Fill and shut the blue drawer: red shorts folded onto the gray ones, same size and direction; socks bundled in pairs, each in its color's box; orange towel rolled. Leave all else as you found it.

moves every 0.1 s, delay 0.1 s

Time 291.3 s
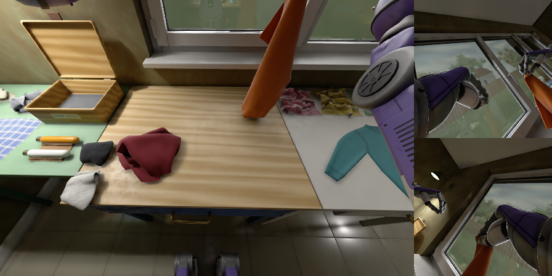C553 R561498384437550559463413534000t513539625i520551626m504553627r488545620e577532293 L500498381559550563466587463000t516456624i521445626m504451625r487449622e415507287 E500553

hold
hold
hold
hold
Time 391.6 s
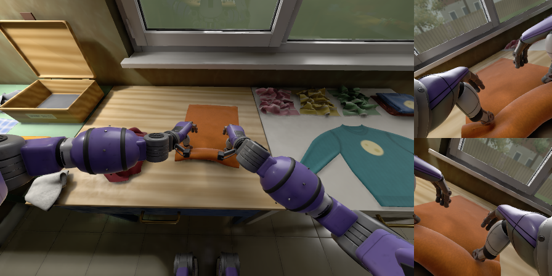C553 R520620332484593532505468595057t515511625i521582625m504583626r487583622e584594245 L484621336525593526480531407058t515490624i521417625m504417625r487417621e400558275 E500553

R500484496506501500500t499500500i500499500m500499500r500495500 L500485497506499498500t500496500i500504500m500504500r500503500
R499487488506501500500t500505500i500497500m500498500r500494500e504501491 L498487489505499498500t500496500m500501500r500505500
R497491479505501500500t500501500i500498500m500498500r500499500e505502486 L497490482505499499500t500499500m500501500r500501500
R496494473505501500500t500504500i500498500 L497494476504499499500t500497500i500503500m500502500
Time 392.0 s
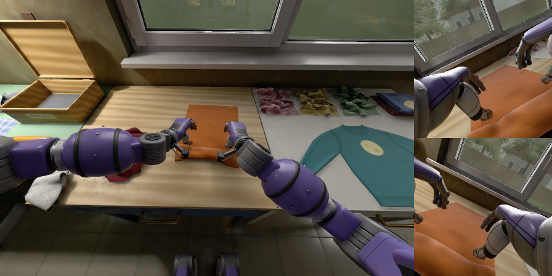C553 R519614330484590540506461592048t515515625i521578625m504579626r487576622e585594243 L483614335526590534482539410046t515484624i521423625m504423625r488423621e398558272 E500553

R497497471504501500500t499500500 L497497474504499499500t500499500i500501500m500501500
R496500471504501500500 L497501473504499499500t500501500i500499500e492506487
R496504473503500500500t500499500 L498505474503500499500t500501500
R496510475503500500500i500501500 L497509476503500499500i500499500
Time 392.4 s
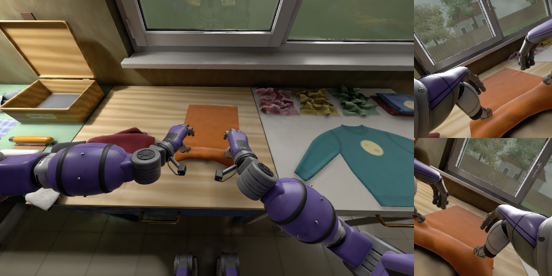C553 R518612318485587546508454589044t515517625i521576625m504577626r487577622e586596234 L482612324527588540484545412044t515483624i521424625m504424625r487423621e394560266 E500553

R497513478503501500500 L497513480503500499500
R498517486e501501485 L499517487
R499519495501500500500 L500519495501500500500
R501518501 L500518500
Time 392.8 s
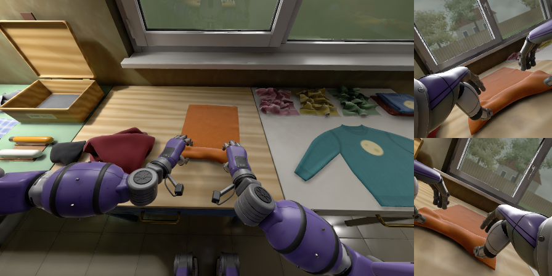C553 R517617309485586549508451587045t515517625i521577625m504577626r487577622e586597224 L481617316528586543484549414045t515483624i521423625m504423625r487423621e393565261 E500553

R500515501 L500515501
R500509500 L500508501
hold
hold
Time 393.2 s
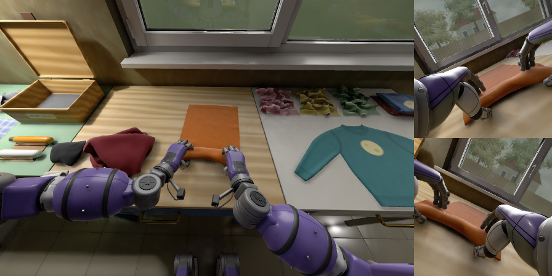C553 R517623309485585550508451587045t515517625i521577625m504577626r487577622e586598223 L481623316528585544484549414044t515482624i521423625m504423625r487423621e394568260 E500553

hold
R500501501t500505500i500495500m500495500r500495500 L500502501t500496500i500505500m500505500r500505500
R500501502 L500502502
R500502502t500505500i500495500m500494500r500495500 L500503503t500496500i500505500m500505500r500505500
R500501502t500504500i500495500m500494500r500495500 Lt499497500i500505500m500505500r500505500
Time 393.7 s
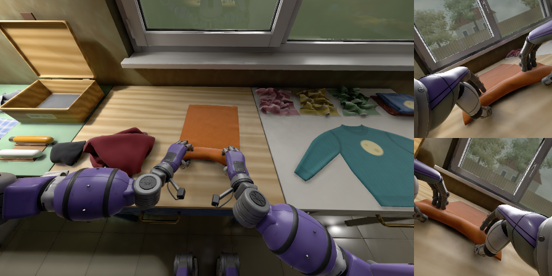C553 R517624310485585550508451587036t515521625i521573625m504572626r487573622e586598223 L481624316528585544484549414036t516478624i521428625m504428625r487427621e394568260 E500553

R500501502t500504500i500495500m500494500r500495500 L500502501t499497500i500505500m500505500r500505500
R500502502t500504500i500495500m500494500r500495500 L500502502t499497500i500505500m500505500r500505500
R500502502t500505500i500495500m500494500r500495500 L500502502t500497500i500505500m500505500r500505500
R500502502t500505500i500495500m500494500r500495500 L500502502t500497500i500505500m500505500r500505500e502499504
